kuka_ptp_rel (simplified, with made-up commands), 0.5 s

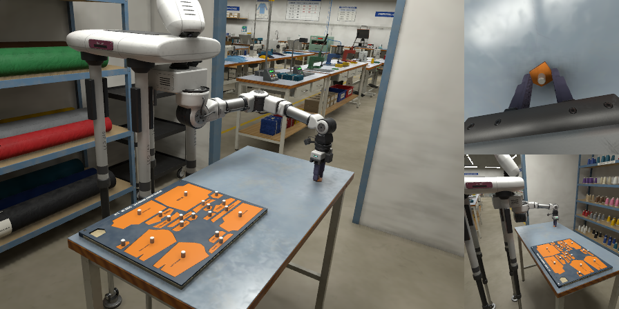R joints -75 94 96 92 86 84 -8, 717 269 19, -1 0 -100, 15 99 -1, 34. Torso joints 599. Base. Camera 1100 -1130 622, -47 81 -35, 85 52 6

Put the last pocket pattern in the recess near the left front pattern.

GRIP(0.0)
